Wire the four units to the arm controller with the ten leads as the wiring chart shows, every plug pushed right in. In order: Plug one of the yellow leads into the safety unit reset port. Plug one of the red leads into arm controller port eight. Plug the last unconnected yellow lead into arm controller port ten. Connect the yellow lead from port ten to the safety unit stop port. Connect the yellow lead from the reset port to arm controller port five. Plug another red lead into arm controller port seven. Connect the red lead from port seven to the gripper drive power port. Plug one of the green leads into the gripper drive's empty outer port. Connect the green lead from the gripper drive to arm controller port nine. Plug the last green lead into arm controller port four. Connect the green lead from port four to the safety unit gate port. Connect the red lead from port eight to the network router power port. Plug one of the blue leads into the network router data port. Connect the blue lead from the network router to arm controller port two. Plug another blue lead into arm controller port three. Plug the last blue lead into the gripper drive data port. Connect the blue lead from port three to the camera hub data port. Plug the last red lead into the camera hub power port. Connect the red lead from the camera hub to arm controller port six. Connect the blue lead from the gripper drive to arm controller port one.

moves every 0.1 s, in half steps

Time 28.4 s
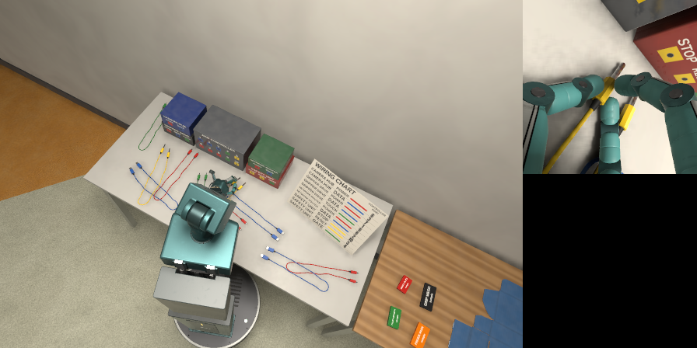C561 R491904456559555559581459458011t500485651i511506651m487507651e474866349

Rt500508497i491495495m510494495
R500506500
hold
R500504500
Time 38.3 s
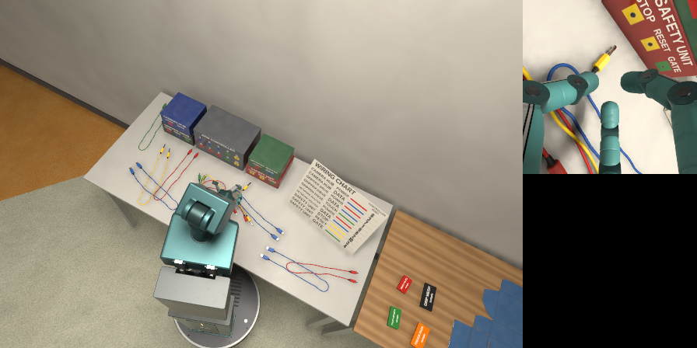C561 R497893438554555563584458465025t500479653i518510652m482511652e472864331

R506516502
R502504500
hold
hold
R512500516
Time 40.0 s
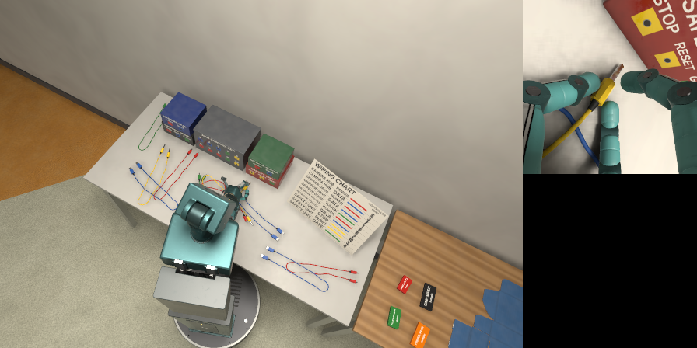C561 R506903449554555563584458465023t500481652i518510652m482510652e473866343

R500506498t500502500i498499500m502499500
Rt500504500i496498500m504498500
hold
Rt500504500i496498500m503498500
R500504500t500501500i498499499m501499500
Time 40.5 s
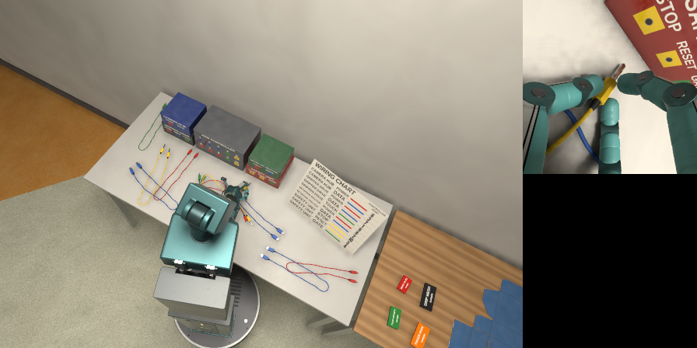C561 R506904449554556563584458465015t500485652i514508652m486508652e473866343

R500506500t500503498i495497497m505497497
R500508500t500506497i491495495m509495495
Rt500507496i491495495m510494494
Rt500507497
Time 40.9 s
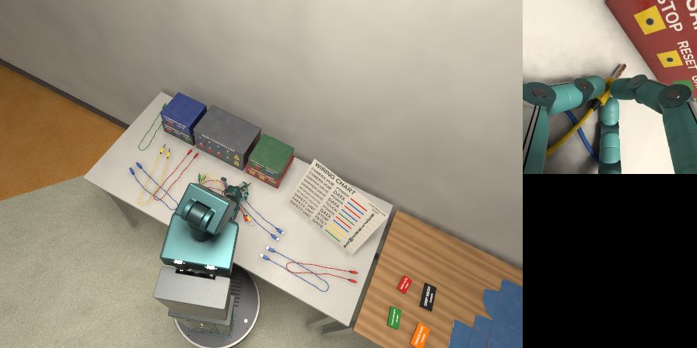C561 R506904449554556563584458465007t500486651i507504648m487507651e473866343

hold
R500502500m509495496
R498492498
R498480496
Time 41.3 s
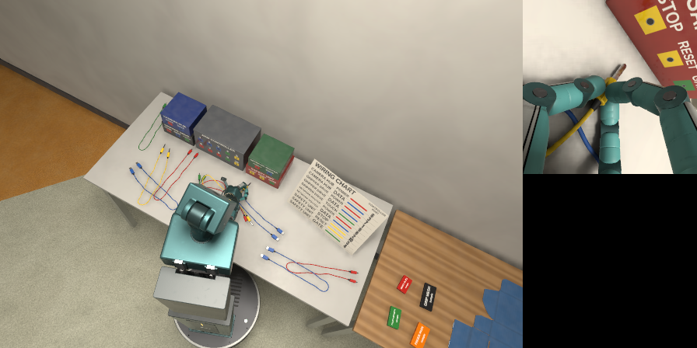C561 R506904449554556563584458465005t500486651i504502647m487507651e473866342

R498472496t500505498i501501501m507496497
R498472496t500503499i505503503m504498498
R496474496t500502499i506503503m503498499
R498478498
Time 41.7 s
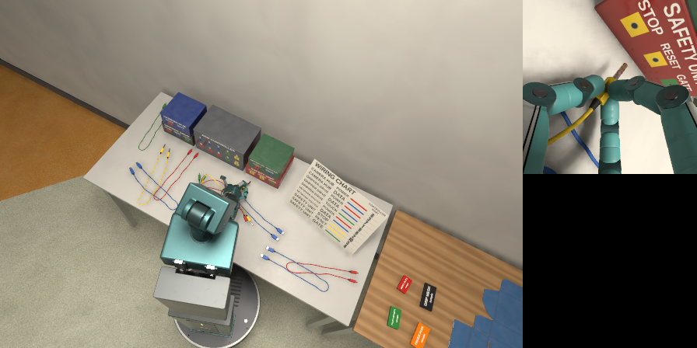C561 R505898448554556563584458465009t500485652i507504649m487508651e473866342

R500486498
R500494500
hold
hold
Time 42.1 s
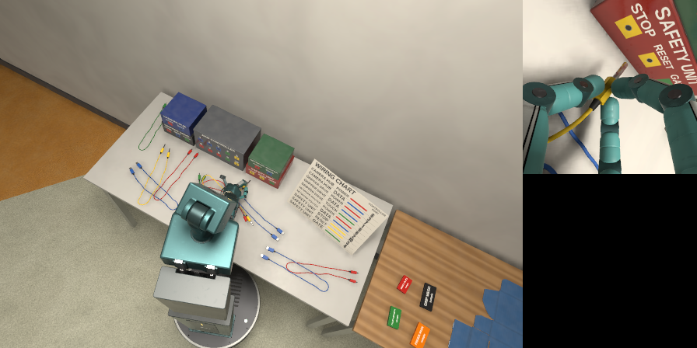C561 R505896448554556563584458465011t500485652i509505650m487508652e473866342

R498480498502504498500
R496458494502508494500
R494436492504510488500
R494418492506512484500
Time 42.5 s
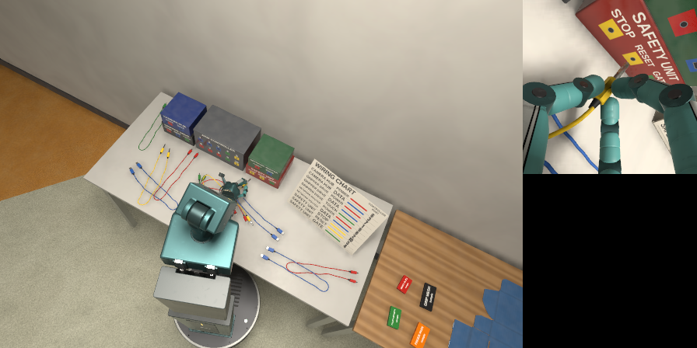C561 R504888447560552561580455460011t500485652i509505650m487508652e473866341

R494404494506514482500
R494396496506514480500
R496394500508514478500t500503499i498499500m504498498
R498394502508514478500t500503499i497498499m504498498
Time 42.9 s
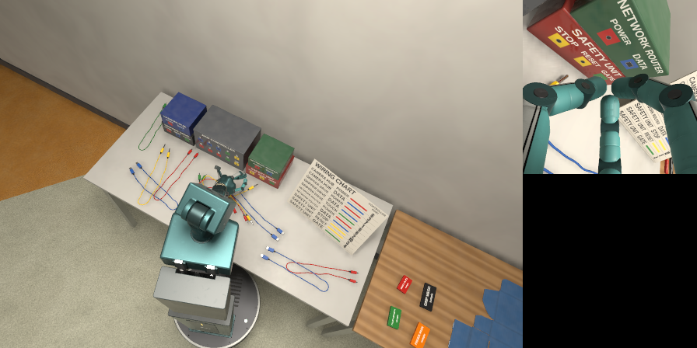C561 R504866445572540557568446451006t500488650i509505650m490506650e474866347

R500394502508516478500t500498502i503502503m498501502
R500394504510516478500t500498501i502501501m499501501
R500394504510514478500t500501500i498499499m503498499
R498394504508514478500t500499501i502501501m498501501
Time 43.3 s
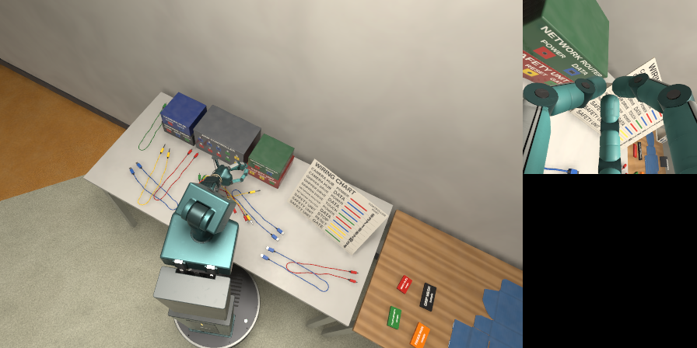C561 R504842446583523550553440440006t500487651i510506651m490505651e472864360

R498394504508516480500
R498396504508514482500
R496394502508512484500
R496396500508512484500
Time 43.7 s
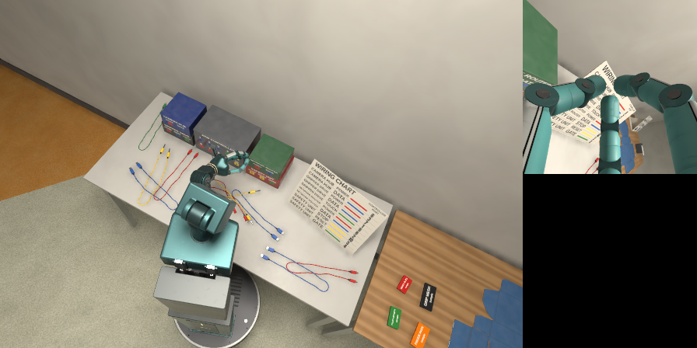C561 R503818446590509542538437432010t500487652i512507652m489507652e466859377

R496406500508512486500
R496418500506508488500
R498424498504506488500
R498428498506506490500
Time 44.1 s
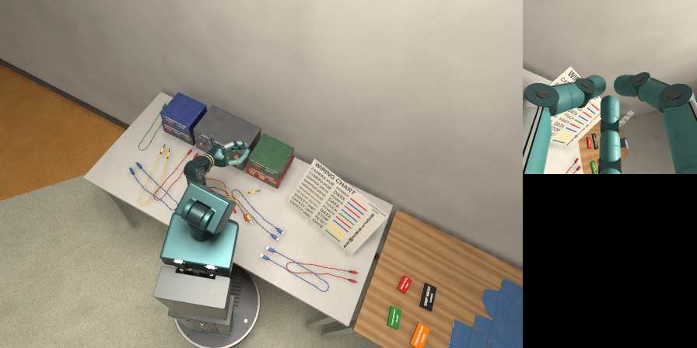C561 R503799446593498537528437427010t500487652i512507652m488507652e460851391

R498430496506506492500
R496434496504506492500
R496446498502504492500
R498462500502502494500
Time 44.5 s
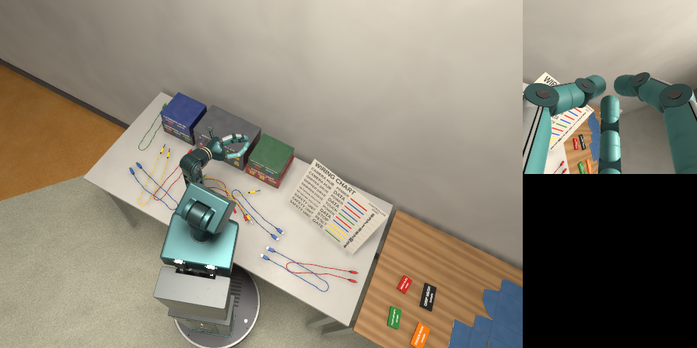C561 R502785445594492533521438425010t500487652i512507652m488507652e456843400

R500480500
hold
hold
hold
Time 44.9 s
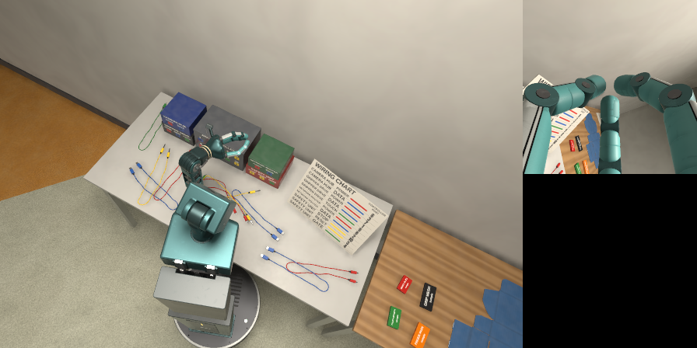C561 R502783445594491533520438424010t500487652i512507652m488507652e455842402

R498520498500502504500t500494500i505503500m494503500
R498542496498502510500t500493500i506504500
R496568492498502516500
R494588490498500518500t500497500m497502501
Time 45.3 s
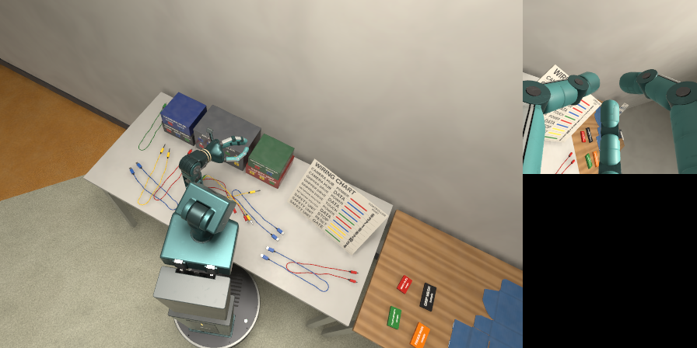C561 R501794444595499531524439424023t500480652i517510652m483510652e456846397

R492600488500500518500
R492604486500500520500
R492606488498498520500
R492606488498498520500
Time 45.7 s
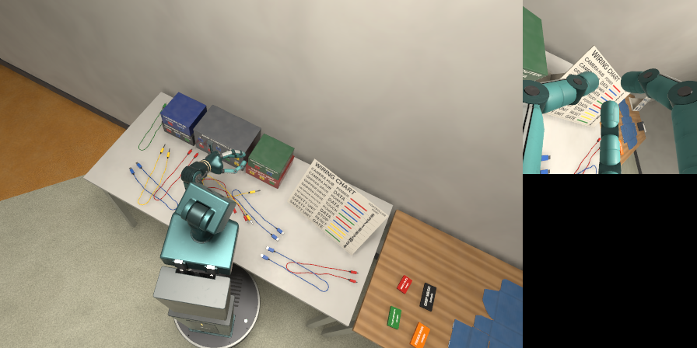C561 R500817441594512532533443425025t500479652i518510652m482510653e461856382

R494606490498498520500
R496606490496498518500
R498606490496498518500
R498606492496498518500
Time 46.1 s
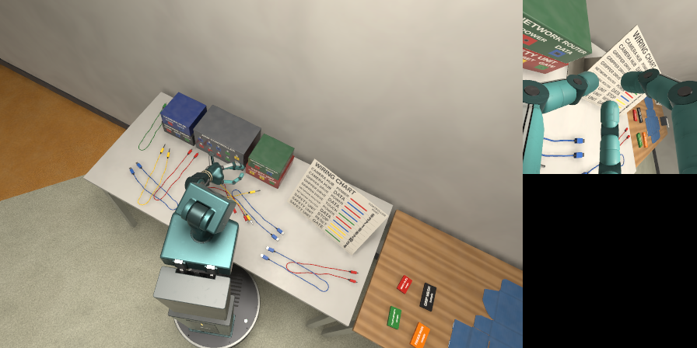C561 R498841439591526533541447426025t500479652i518510652m482510653e467863365

R500606494496498518500
R500606494496498518500
R500606494496496518500
R502606494494496518500
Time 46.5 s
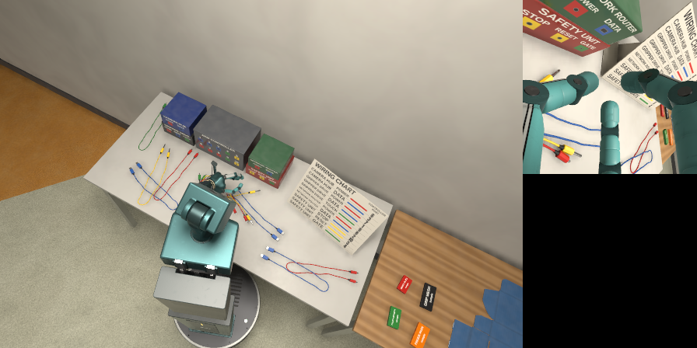C561 R498864438586538533549450429025t500479652i518510652m482510653e472865352

R504606494494496520500
R506604496496498520500
R510598500496498518500
R516586504496498516500
